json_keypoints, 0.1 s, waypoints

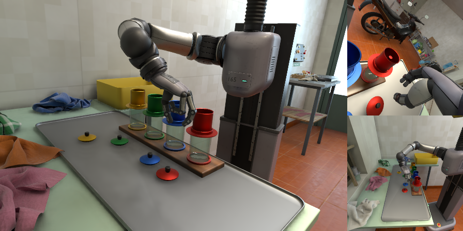R 473 -6 151, -2 7 -100, -24 97 7, 25, tips 13 21 104, 20 58 105, 5 59 105, -8 34 55. Base. Camera 910 288 327, -78 -55 -30, -59 81 6
{"arm": {"points": [475.5, -14.4, 270.6, 478.7, -28.3, 149.3, 468.0, 15.6, 152.4], "thumb": [12.6, 20.6, 104.1], "index": [20.0, 58.4, 105.2], "middle": [5.4, 58.6, 105.2], "ring": [-8.2, 33.6, 55.4]}, "base": [0.0, 0.0, 0.000]}

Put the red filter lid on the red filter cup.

{"arm": {"points": [496.0, -18.9, 187.4, 501.1, -33.1, 66.2, 486.8, 9.7, 69.0], "thumb": [12.7, 20.3, 104.1], "index": [20.0, 58.5, 105.2], "middle": [5.7, 58.3, 105.2], "ring": [-8.2, 33.6, 55.0]}, "base": [0.4, -0.1, 0.000]}
